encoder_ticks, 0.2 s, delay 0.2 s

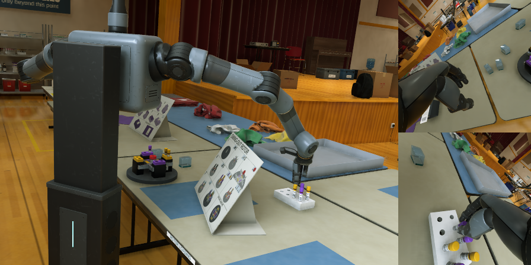R joints 36 75 -71 59 133 -23 -46, 535 -591 886, 0 0 -100, 99 12 0, 9, tips 17 32 124, 24 57 125, 6 58 125, -13 40 66. L joints 17 68 -17 104 73 -59 -4, 590 361 1089, 0 0 -100, -89 46 0, 39, tips 17 -19 124, 26 -74 125, 6 -75 124, -13 -40 66. Torso joints 818. Base. Camera -1066 -732 1425, 91 34 -23, 37 -93 8
2460,2897,1244,2715,3566,1791,1522,9,17,32,124,24,57,125,6,58,125,-13,40,66,2244,2826,1859,3232,2880,1380,2005,39,17,-19,124,26,-74,125,6,-75,124,-13,-40,66,818,0,0,2048

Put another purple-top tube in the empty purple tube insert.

2461,2901,1241,2720,3565,1792,1526,0,19,47,119,24,52,123,6,52,122,-13,40,63,2243,2826,1859,3232,2881,1380,2005,39,17,-19,124,26,-74,125,6,-75,124,-13,-41,65,818,0,0,2048
